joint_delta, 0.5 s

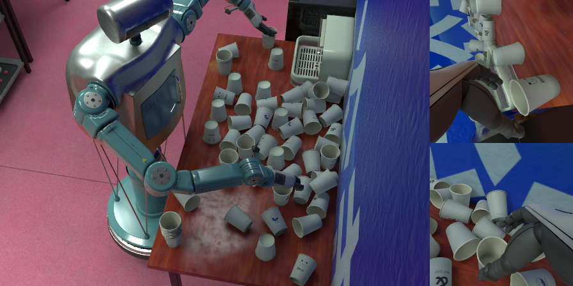R joints 73 14 -79 63 -112 41 -143, 610 24 112, -16 40 -90, 94 33 -2, 86, tips 15 -4 124, 22 98 125, 4 97 125. L joints 16 102 -107 74 80 67 -35, 175 738 109, 48 60 -64, -75 66 6, 86, tips 15 4 125, 21 -97 126, 4 -97 125. Torso joints 297. Base. Camera 977 -943 1614, -34 52 -78, 85 52 -3

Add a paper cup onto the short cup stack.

R478485495461507471469490t500506500i500495500m500495500 L499451487458521508493491t500496500i500505500m500505500 B500500500
